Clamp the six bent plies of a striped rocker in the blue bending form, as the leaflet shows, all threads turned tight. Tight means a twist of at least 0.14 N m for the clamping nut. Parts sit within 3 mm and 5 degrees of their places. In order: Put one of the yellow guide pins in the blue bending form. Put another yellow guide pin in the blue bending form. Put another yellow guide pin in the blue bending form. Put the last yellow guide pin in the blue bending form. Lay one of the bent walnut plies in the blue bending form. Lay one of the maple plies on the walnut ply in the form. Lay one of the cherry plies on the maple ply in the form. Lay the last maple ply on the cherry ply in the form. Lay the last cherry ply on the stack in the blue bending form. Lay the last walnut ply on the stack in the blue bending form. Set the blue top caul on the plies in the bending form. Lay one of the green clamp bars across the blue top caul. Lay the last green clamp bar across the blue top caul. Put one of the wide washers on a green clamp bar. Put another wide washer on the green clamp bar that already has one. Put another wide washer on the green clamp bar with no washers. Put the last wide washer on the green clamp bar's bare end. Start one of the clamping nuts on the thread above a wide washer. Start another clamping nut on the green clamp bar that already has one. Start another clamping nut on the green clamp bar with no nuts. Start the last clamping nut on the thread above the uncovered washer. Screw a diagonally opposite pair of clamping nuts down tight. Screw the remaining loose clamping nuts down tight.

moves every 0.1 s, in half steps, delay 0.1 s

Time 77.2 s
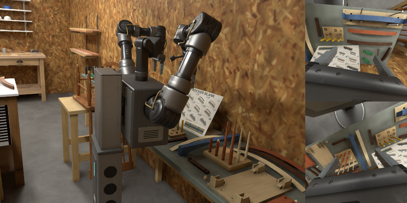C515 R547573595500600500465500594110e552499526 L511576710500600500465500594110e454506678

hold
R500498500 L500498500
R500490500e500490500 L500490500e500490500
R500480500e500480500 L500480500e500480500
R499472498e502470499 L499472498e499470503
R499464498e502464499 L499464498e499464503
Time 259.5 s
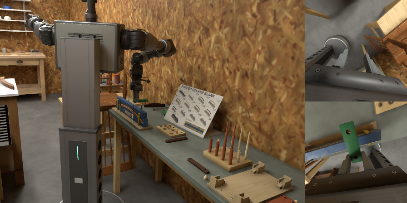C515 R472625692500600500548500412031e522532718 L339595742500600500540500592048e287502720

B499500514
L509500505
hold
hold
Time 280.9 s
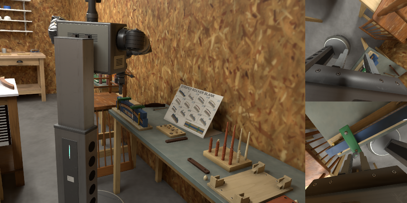C515 R442628744500600500526500403022e484533708 L379595757500600500566500575048e323502753

R504528499
R502518499
R499512498
R499510498
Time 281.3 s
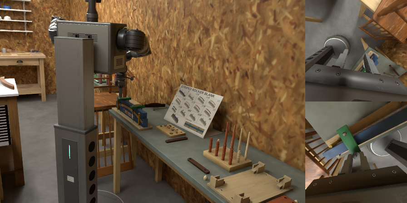C515 R442632744500600500526500403022e483537708 L379595757500600500566500575048e323502753

R500512500
R503514501
R502510499
hold
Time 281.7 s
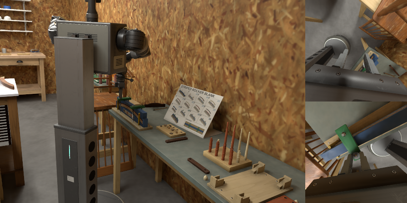C515 R442635744500600500526500404022e483538708 L379595757500600500566500575048e323502753

hold
hold
R500500500500502500511
hold
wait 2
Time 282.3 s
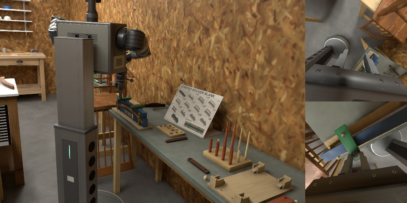C515 R442635744500600500525500403022e483538708 L379595757500600500566500575048e323502753

hold
hold
R500486500
R500462500
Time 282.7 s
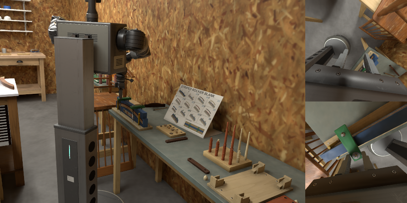C515 R442635744500600500525500403033e483538708 L379595757500600500566500575048e323502753

R511454489
R527464472
R550478447
R572486428498498501500e602486480
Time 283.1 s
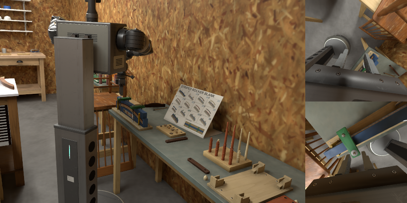C515 R445627740500600500525500403033e493533707 L379595757500600500566500575048e323502753

R588492413e612486472
R590496408e614496461
R590498408e607500455
R590500408e598480454
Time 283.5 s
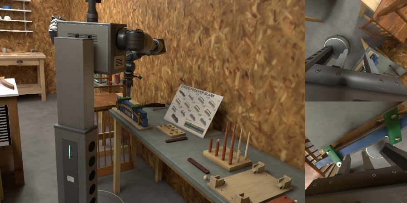C515 R463625722500600500526500403033e517531700 L379594757500600500566500575048e323502753

R588502408e592476450
R589500406e591482442
R591504405500498500500
R588510408
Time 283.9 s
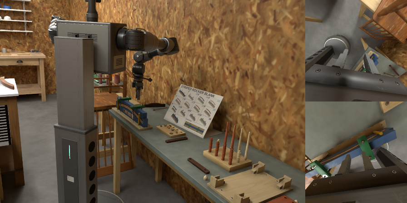C515 R482625703500600500526500404033e537528687 L379595757500600500566500575048e323502753

R588520408
R587532411
R583540412
R583544412
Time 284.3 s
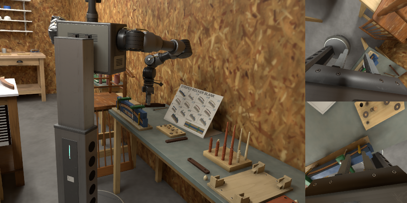C515 R501630684500600500527500404033e554533666 L379595757500600500566500575048e323502753

R582546415
R582546415
R584544414500498500500
R584544414
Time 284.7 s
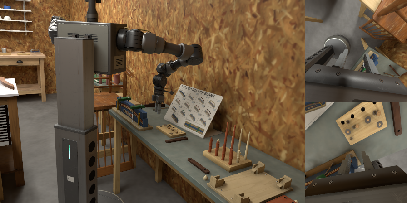C515 R518640665500600500527500404033e566537638 L379595757500600500566500575048e323502753

R579546418
R570546428
R554548446e504500440
R528548469e497512482
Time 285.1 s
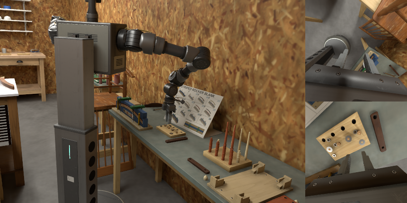C515 R534650649500600500528500404033e569538618 L379594757500600500566500575048e323502753

R511538489
hold
hold
hold
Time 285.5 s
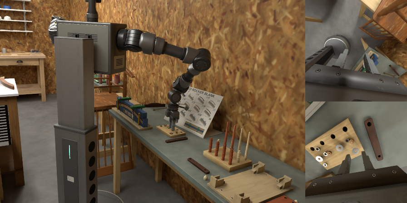C515 R536656647500600500528500404033e568540618 L379595758500600500566500575048e323502753

hold
R500520500499500498497e495518504
R501540502e491534506
R501542502
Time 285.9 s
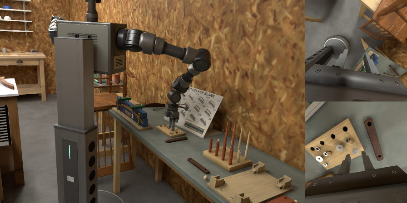C515 R536659647500600500528500404030e567543618 L379595757500600500566500575048e323502753

R501530502
R498516501
hold
hold
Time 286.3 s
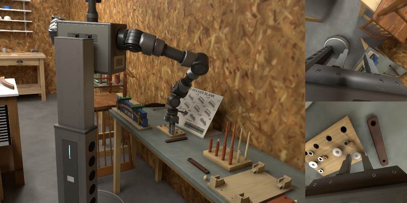C515 R536664647501600500528500404030e566546619 L379595757500600500566500575048e323502753

hold
R499502498500500500470
hold
R499500498
hold
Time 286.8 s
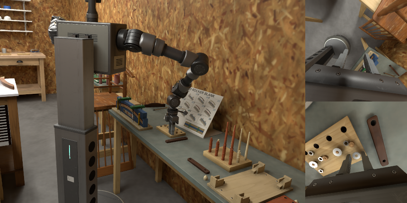C515 R536664647501600500528500404024e566546619 L379595757500600500566500575048e323502753

hold
hold
R502496499
R500470500
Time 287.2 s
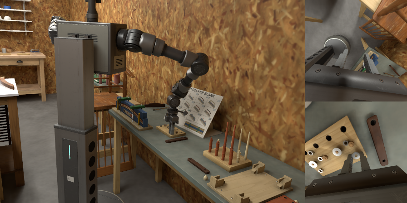C515 R536664647501600500528500404022e567546619 L379595757500600500566500575048e323502753

R497442503
R488428518
R473430535
R456438561
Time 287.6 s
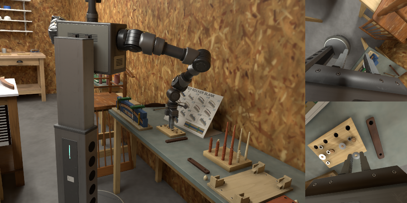C515 R534650650501600501528500404022e568540618 L379594757500600500566500575048e323502753

R439446583
R429450596498502501500e481494629
R425454597
R424454600
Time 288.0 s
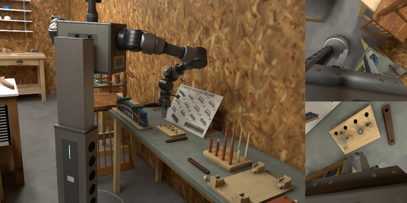C515 R520640669500600500527500404022e565538641 L379595758500600500566500575048e323502753

R423456598
R427456596
R427458596e440474613
R426462599
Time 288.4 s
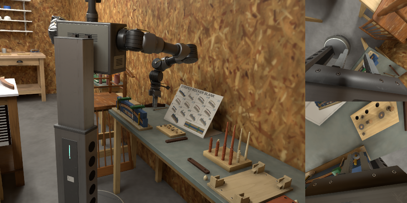C515 R504630690500600500527500404022e554535667 L379595757500600500566500575048e323502753

R423468602
R422478601
R420488601e409474591
R419496604e404472584
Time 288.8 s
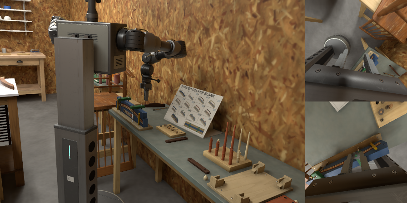C515 R488626711500600499527499404022e536531687 L379595757500600500566500575048e323502753

R422498605503502501500e402488572
R421498603e400500562
R422500605
R423502604
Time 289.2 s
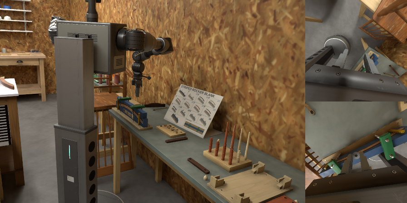C515 R471625733500600499526500403022e514529701 L379595757500600500566500575048e323502753

R426502599
R436504582
R453504560
R477504533
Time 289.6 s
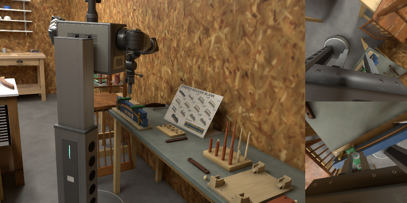C515 R457626751500600500526500403022e492531708 L379595758500600500566500575048e323502753

R496502510
hold
hold
hold
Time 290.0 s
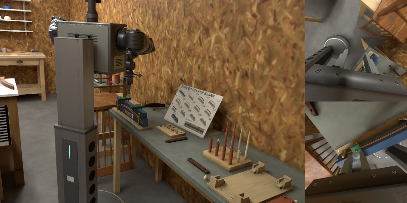C515 R457626752500600500526500403022e490531708 L379595757500600500566500575048e323502753

R499508498
R499518498
R501524497499500498500
R504522499
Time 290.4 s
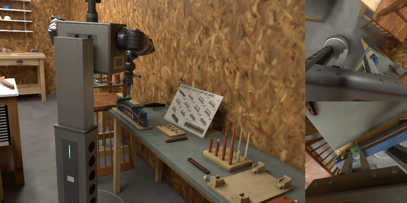C515 R456629752500600500526500403022e489533708 L379595757500600500566500575048e323502753

R504514499
hold
hold
hold
R500500500
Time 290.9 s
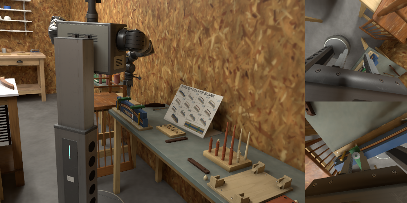C515 R457631752501600500526500403022e488535708 L379595757500600500566500575048e323502753

R500504500501502502500
R500508500
R500510500
R500512500
R499514498
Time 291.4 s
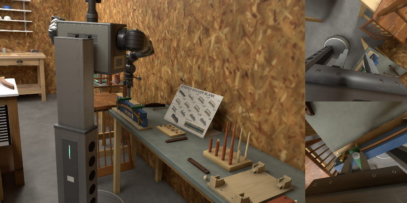C515 R457633752500600500525500403022e488536708 L379595757500600500566500575048e323502753

R500510500
R500504500
hold
hold
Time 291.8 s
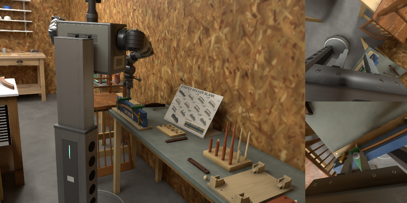C515 R457635752500600500525500403022e488537707 L379595757500600500566500575048e323502753

R500500500500500500511
hold
hold
hold
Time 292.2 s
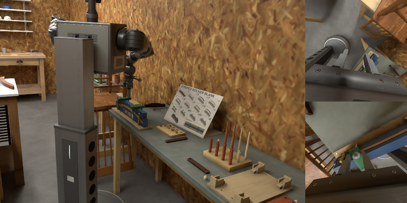C515 R457635752500600500525500403033e488537707 L379595757500600500566500575048e323502753

R502494499
R501474497
R503454497
R518456480
R537470459e568472492
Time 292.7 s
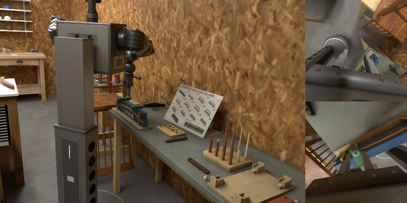C515 R457629751500600500525500403033e493532707 L379595757500600500566500575048e323502753

R561486432498502501500e597480478
R580490414498504501500
R588496404
R587498405500504500500
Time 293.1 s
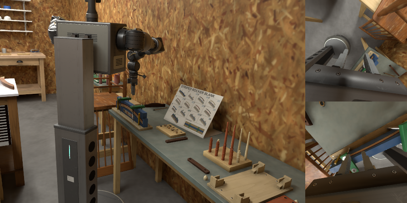C515 R471625737500600500524500403033e516529700 L379595758500600500566500575048e323502753

R586502403
R585502401498504501500e600494434
R586510403
R587518405498502501500
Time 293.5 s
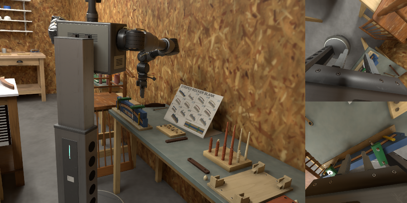C515 R489626716500600500521500402033e538529686 L379595757500600500566500575048e323502753

R585530405500502500500
R582538409500504500500
R580542409
R580542409499504498500e559514405
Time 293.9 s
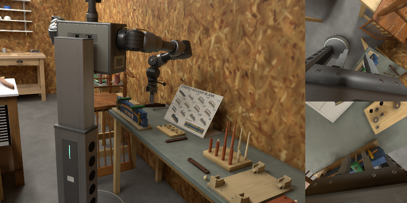C515 R507632697500600500519500402033e554534667 L379595757500600500566500575048e323502753

R582544409
R580544409500502500500
R582544409500502500500
R582542409500504500500
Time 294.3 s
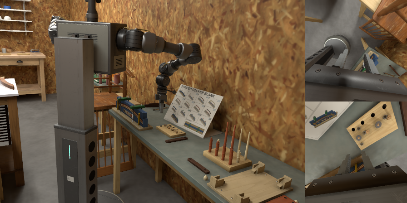C515 R523641678500600500517500401033e564537644 L379595757500600500566500575048e323502753

R575544418
R562546430500502500500
R538548456500502500500
R518544480e498514494
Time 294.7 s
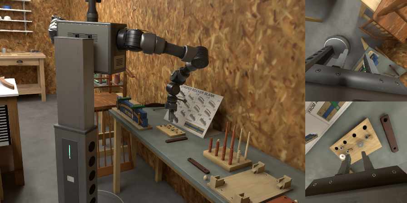C515 R538651662500600500515500401033e567539627 L379594757500600500566500575048e323502753

R505528496e497510508
hold
R500500500
hold
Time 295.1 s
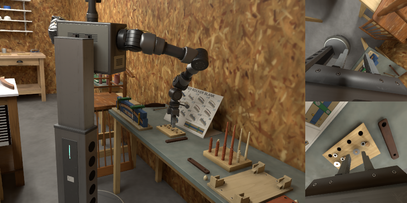C515 R539656661500600500515500401033e567541628 L379595758500600500566500575048e323502753

hold
R502516499500500500497
R502530499
R501532497
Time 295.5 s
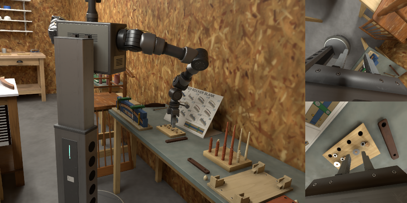C515 R540658660500600500515500401033e567542629 L379595757500600500566500575048e323502753

R501524497
hold
hold
R498500501
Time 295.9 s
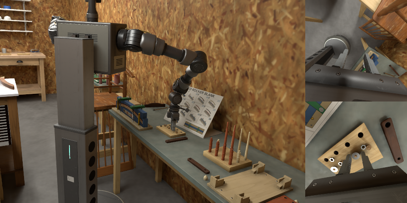C515 R540662660500600500515500401030e566544629 L379595757500600500566500575048e323502753

hold
hold
hold
hold
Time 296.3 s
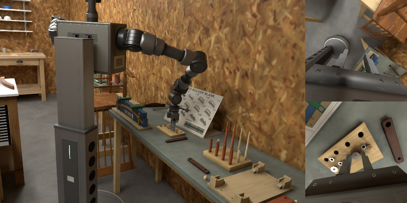C515 R539662660500600500515500401030e566545629 L379595757500600500566500575048e323502753

R500498500499500498470
hold
R500500500
hold
R500484500
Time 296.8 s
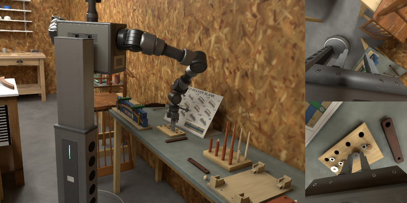C515 R539662660501600500515500401022e566545630 L379595757500600500566500575048e323502753

R500456500
R490438506
R469434515
R442436528500498500500
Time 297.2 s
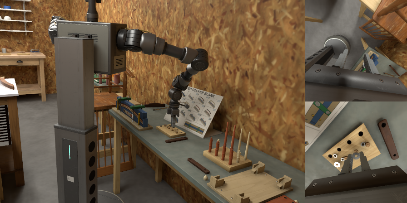C515 R538653661501600500515500401022e567539628 L379595757500600500566500575048e323502753

R418440542500496500500e490484571
R403446548498494501500e480490599
R394446553498494501500e468490619
R392448552498494501500e454492626
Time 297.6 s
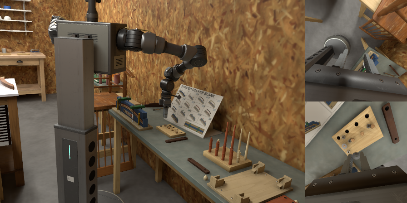C515 R520640669500600500518500402022e563536647 L379595757500600500566500575048e323502753

R392450552500496500500e441488632
R388454554500496500500e425486636
R388460554500494500500e414486630
R386468555500494500500e404486621
